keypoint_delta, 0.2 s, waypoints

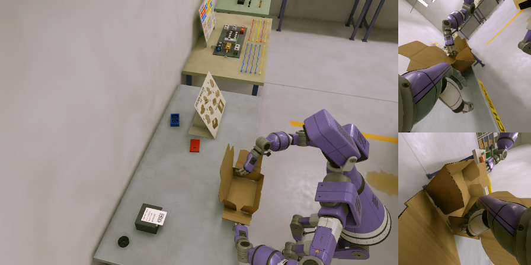R 273 1370 1043, -57 81 14, -23 0 -97, 0, tips 15 41 124, 21 53 126, 3 52 125, -12 52 121. L 224 1381 644, -16 96 24, -20 21 -96, 43, tips 15 -18 125, 21 -76 125, 4 -76 125, -12 -77 121. Base. Camera 2202, 1 71 71, 100 -2 0

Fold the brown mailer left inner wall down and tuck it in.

R499501500501500505499499496t503535481i498478488m502491495r500496498 L501472530463491490474499498t499500500i500499500m500499500r500500500 B500500500
